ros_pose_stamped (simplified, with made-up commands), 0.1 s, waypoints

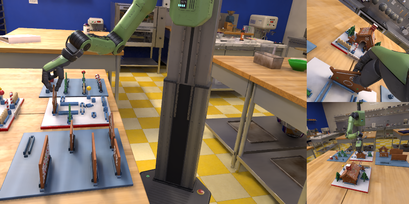R 504 -426 110, 4 -1 -100, 57 -82 3, 3, tips 14 37 124, 23 54 125, 5 55 125, -10 43 56. Base. Camera 1308 277 471, -88 -30 -36, -35 94 8
pose: {position: {x: 0.5039, y: -0.4262, z: 0.1102}, orientation: {x: 0.954, y: 0.298, z: 0.019, w: 0.010}}
gripper: {position: 0.0029}
thumb: {thumb_x: 0.0138, thumb_y: 0.0366, thumb_z: 0.1243}
index: {index_x: 0.0232, index_y: 0.0545, index_z: 0.1250}
middle: {middle_x: 0.0051, middle_y: 0.0546, middle_z: 0.1254}
ring: {ring_x: -0.0099, ring_y: 0.0432, ring_z: 0.0559}
base: {forward: 0.0000, left: 0.0000, turn_left: 0.000}

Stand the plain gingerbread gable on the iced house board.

pose: {position: {x: 0.5035, y: -0.4265, z: 0.1110}, orientation: {x: 0.955, y: 0.297, z: 0.014, w: 0.014}}
gripper: {position: 0.0042}
thumb: {thumb_x: 0.0144, thumb_y: 0.0355, thumb_z: 0.1243}
index: {index_x: 0.0239, index_y: 0.0558, index_z: 0.1250}
middle: {middle_x: 0.0051, middle_y: 0.0562, middle_z: 0.1251}
ring: {ring_x: -0.0099, ring_y: 0.0423, ring_z: 0.0558}
base: {forward: 0.0000, left: 0.0000, turn_left: -0.001}
